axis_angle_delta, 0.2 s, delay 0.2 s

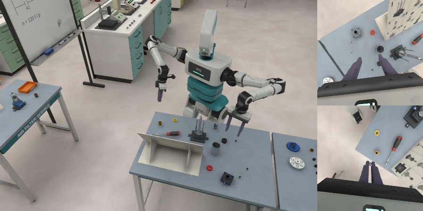R 448 -123 229, 11 -8 -99, 57 82 0, 9. L 389 466 267, 11 -3 -99, 14 -99 5, 65. Base. Camera 1393 861 1348, -52 -55 -65, -71 71 -3

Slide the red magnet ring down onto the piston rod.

right position: 0.0 0.0 0.0; rotation: -0.99 0.15 -0.07 0.1; gripper: 0.0
left position: -0.5 4.9 -2.7; rotation: -0.22 0.03 0.97 27.3
base: 0.0 0.0 0.0
